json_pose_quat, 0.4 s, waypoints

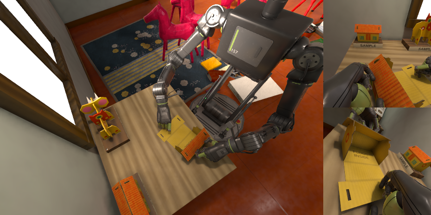R 531 -87 5, 5 17 -98, 63 76 16, 27, tips 17 18 106, 16 76 108, 6 44 74, -10 40 66, -22 39 60. L 517 121 69, 1 -63 -78, -100 0 -1, 27, tips 17 -18 106, 16 -76 108, 6 -43 74, -10 -40 66, -22 -39 59. Base. Camera 762 165 806, -31 -40 -86, -72 69 -6
{"right": {"position": [0.531, -0.087, 0.005], "rotation": [0.005, -0.334, -0.938, -0.090], "gripper": 0.027, "thumb": [0.017, 0.018, 0.106], "index": [0.016, 0.076, 0.108], "middle": [0.006, 0.044, 0.074], "ring": [-0.010, 0.040, 0.066], "little": [-0.022, 0.039, 0.060]}, "left": {"position": [0.517, 0.121, 0.069], "rotation": [0.235, 0.667, -0.666, 0.239], "gripper": 0.027, "thumb": [0.017, -0.018, 0.106], "index": [0.016, -0.076, 0.108], "middle": [0.006, -0.043, 0.074], "ring": [-0.010, -0.040, 0.066], "little": [-0.022, -0.039, 0.059]}, "base": [0.000, 0.000, 0.000]}

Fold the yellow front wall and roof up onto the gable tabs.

{"right": {"position": [0.533, -0.071, 0.019], "rotation": [0.006, -0.334, -0.938, -0.086], "thumb": [0.016, 0.018, 0.106], "little": [-0.021, 0.039, 0.060]}, "left": {"position": [0.519, 0.113, 0.070], "gripper": 0.028, "thumb": [0.016, -0.016, 0.106], "ring": [-0.010, -0.040, 0.065], "little": [-0.021, -0.039, 0.059]}, "base": [0.000, 0.000, -0.001]}
